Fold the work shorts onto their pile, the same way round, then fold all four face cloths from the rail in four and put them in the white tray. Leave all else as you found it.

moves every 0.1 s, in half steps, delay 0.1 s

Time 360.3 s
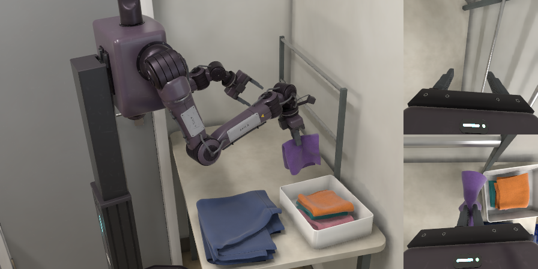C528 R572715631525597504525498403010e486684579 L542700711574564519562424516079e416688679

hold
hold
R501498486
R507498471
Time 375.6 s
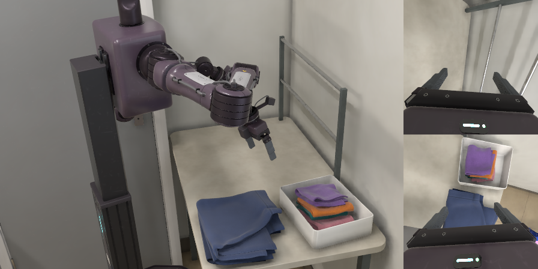C528 R535696586530595504548489413110e507616512 L530693706574564519562423516109e406688675

R496498500
hold
L495498503
hold
L496500502
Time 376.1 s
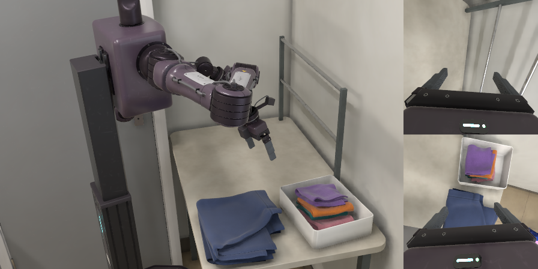C528 R535696586530595504548489413110e507616512 L530693707574564519562423516109e406688675

hold
hold
hold
hold
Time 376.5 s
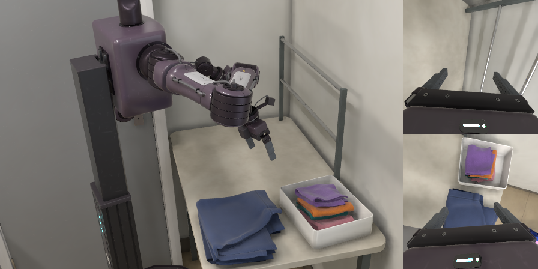C528 R535696586530595504548489413110e507616512 L530693707574564519562423516109e406688675

hold
hold
hold
